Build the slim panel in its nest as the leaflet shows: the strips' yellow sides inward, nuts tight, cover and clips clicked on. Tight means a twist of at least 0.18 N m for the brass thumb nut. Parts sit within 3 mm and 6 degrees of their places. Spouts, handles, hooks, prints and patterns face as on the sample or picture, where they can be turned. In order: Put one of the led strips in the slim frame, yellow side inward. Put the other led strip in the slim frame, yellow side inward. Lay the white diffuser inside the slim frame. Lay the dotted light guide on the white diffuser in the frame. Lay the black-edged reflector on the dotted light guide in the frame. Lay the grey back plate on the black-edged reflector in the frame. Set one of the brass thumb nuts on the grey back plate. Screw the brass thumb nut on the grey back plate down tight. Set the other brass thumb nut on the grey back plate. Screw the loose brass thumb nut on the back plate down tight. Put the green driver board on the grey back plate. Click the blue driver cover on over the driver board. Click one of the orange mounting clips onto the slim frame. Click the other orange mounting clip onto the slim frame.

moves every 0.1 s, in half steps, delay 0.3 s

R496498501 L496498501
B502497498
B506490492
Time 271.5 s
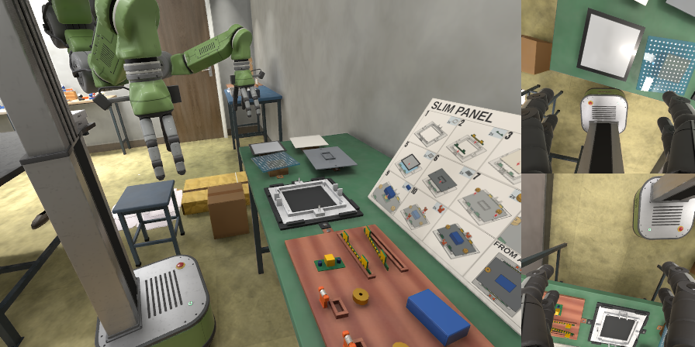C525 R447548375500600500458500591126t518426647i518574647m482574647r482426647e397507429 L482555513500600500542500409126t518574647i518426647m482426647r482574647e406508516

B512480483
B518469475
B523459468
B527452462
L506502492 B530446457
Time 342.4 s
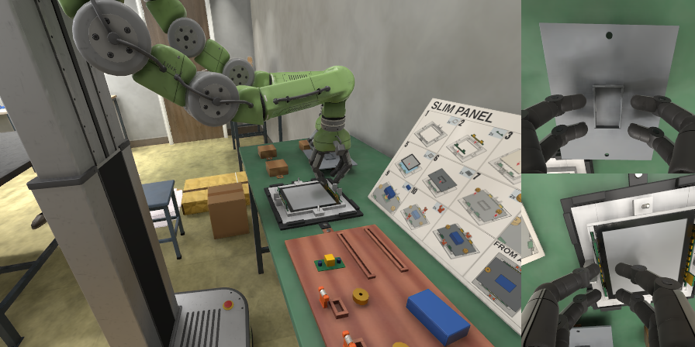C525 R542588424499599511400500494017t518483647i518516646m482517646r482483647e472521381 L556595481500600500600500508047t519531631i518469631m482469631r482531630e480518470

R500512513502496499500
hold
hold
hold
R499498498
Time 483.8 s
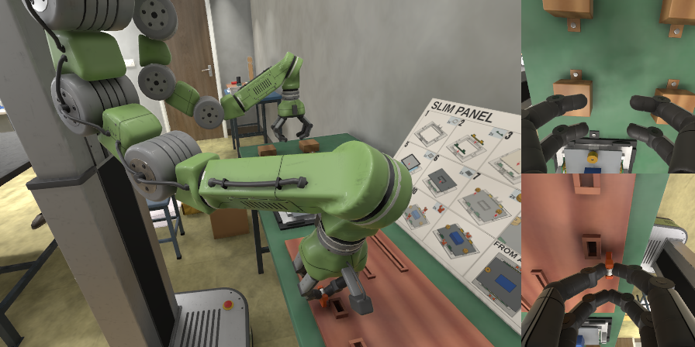C525 R517594334492593536402500478002t519493645i518511646m482504645r482496645e456542351 L523580485500600500598500519045t519530630i518470630m482470630r482530630e453545468

R507478604500502500500
R509488616
R505490617502502499500
R499492617
R492494617502504501500
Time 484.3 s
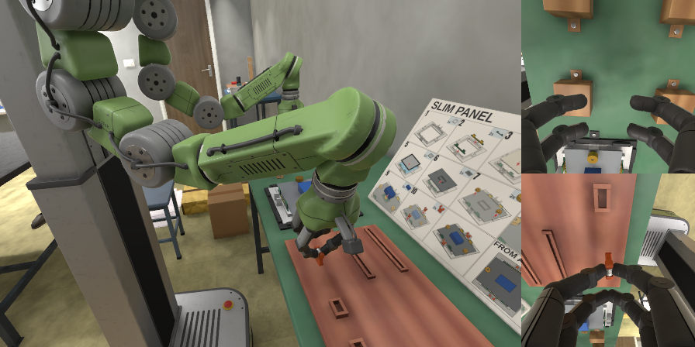C525 R519583349493593535402500479002t518493646i518511646m482504645r482496645e453539356 L523580485500600500598500519045t519530630i518470630m482470630r482530630e453545468

R484494615
R477494615502502499500
R468496613502502499500
R460498612
R454500607502502499500
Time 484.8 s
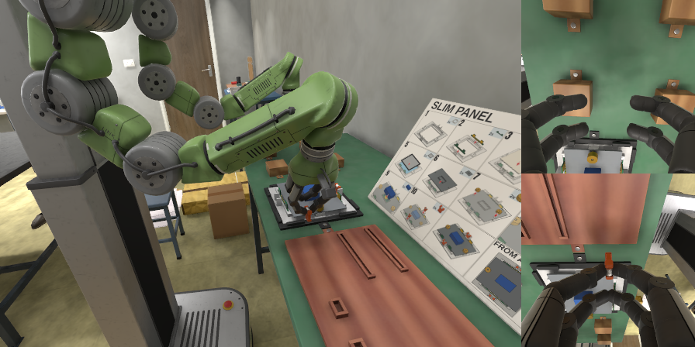C525 R518582380493593535402500481002t518493646i518511646m482504645r482496645e449546363 L523580485500600500598500519045t519530630i518470630m482470630r482530630e453545468

R454500605502502499500
R460510591
R469522572502502501500
R481530541
R492530515
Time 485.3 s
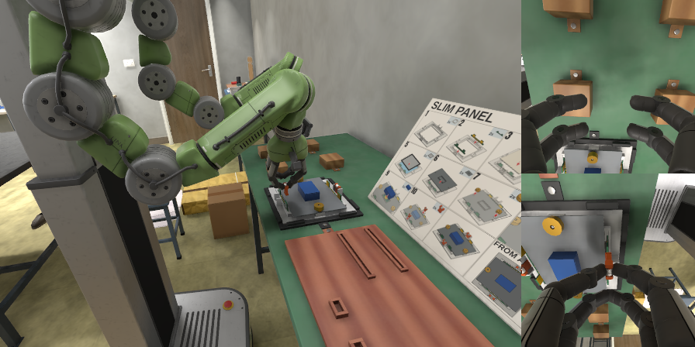C525 R508581410494594535402500483002t518493646i518511646m482504645r482496645e444553366 L523580485500600500598500519045t519530630i518470630m482470630r482530630e453545468

R498520501t501530480i499455466
Re485468492
Re486466494
Re486466494
hold
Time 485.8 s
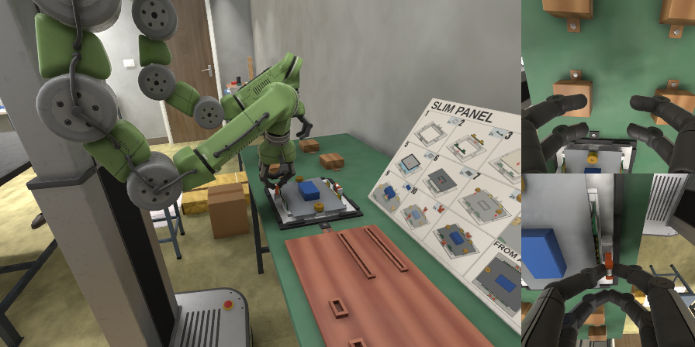C525 R504588420494593536401500483002t518493646i518511646m482504645r482496645e442556367 L523580485500600500598500519045t519530630i518470630m482470630r482530630e453545468

hold
R498500501502498499500
R501502502502496501500
R501508502
R500516500
R498520499
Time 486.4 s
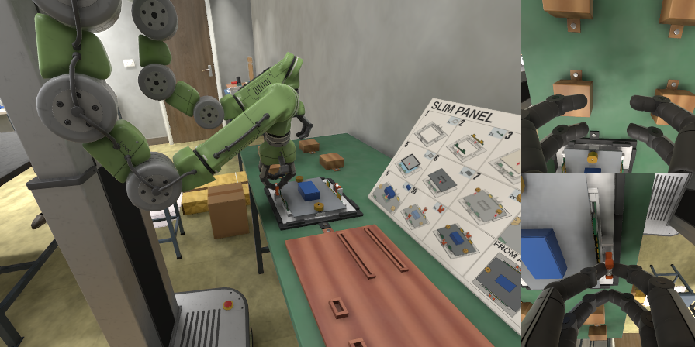C525 R504588420494593536401500483002t519493646i518511646m482504645r482496645e442556367 L523580485500600500598500519045t519530630i518470630m482470630r482530630e453545468

R498520499
R498518499502500499500
R498518499
R498514499
R499508498
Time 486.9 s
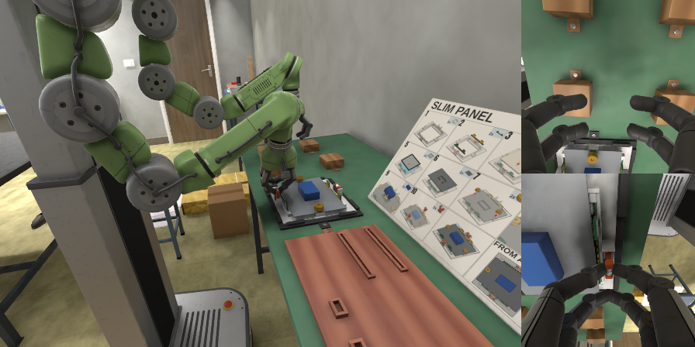C525 R504592420492593537402499482002t519493646i518511646m482504645r482496645e441557366 L523580485500600500598500519045t519530630i518470630m482470630r482530630e453545468

hold
R498500501
hold
hold
R498504501
R498508501
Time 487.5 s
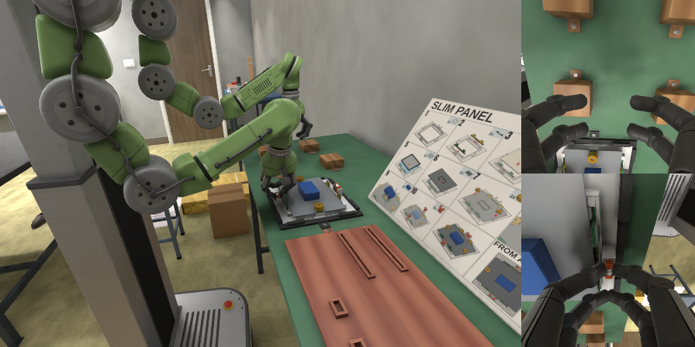C525 R504595420493592537402499482002t519493646i518511646m482504645r482496645e441557366 L523580485500600500598500519045t519530630i518470630m482470630r482530630e453545468

R498512501
R498516501
R498520501
R498524501
Rt499530480i500456468
hold
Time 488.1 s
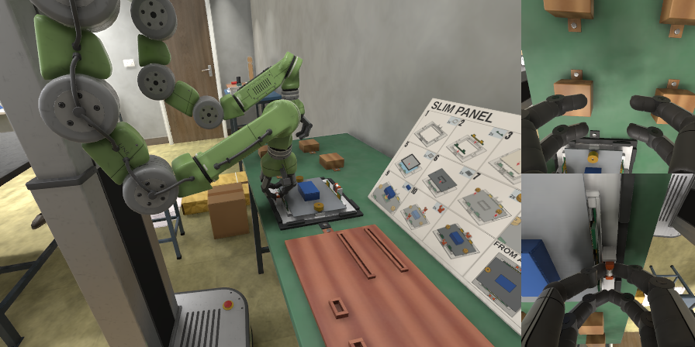C525 R504596420493592537402500482002t519493645i518511646m482504645r482496645e441557366 L523580485500600500598500519045t519530630i518470630m482470630r482530630e453545468

R498514499
R496506501
R496504501
hold
hold
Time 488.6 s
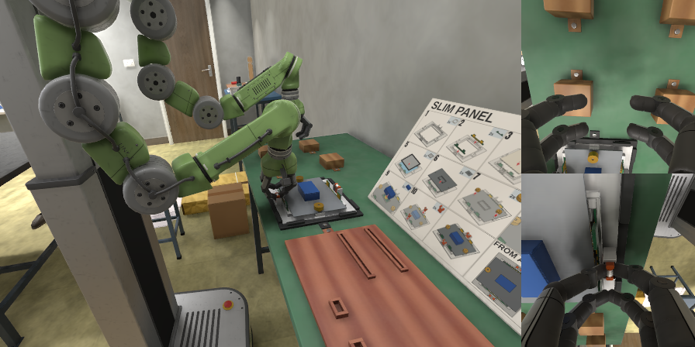C525 R504596420493593537402500482002t518493645i518511645m482504645r482496645e441557366 L523580485500600500598500519045t519530630i518470630m482470630r482530630e453545468

hold
R496500501
R496496501
R498496501
hold
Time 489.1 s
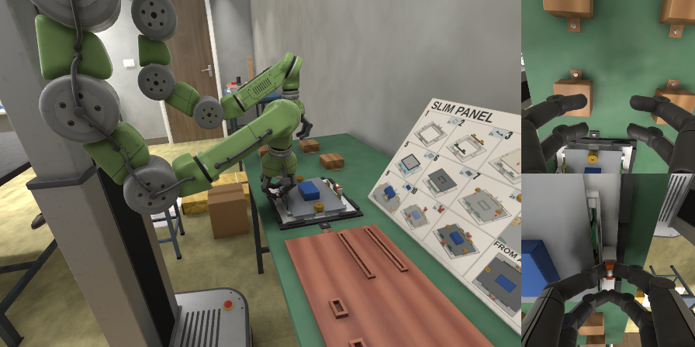C525 R504596420493593537402500482002t518493645i518511645m482504645r482496645e441557366 L523580485500600500598500519045t519530630i518470630m482470630r482530630e453545468

hold
R496498501t500517491i500474487m500477486r500523487
R498500501t500501500i500499500m500499500r500501500
Rt500499500i500501500m500501500r500499500
Rt500499500i500501500m500501500
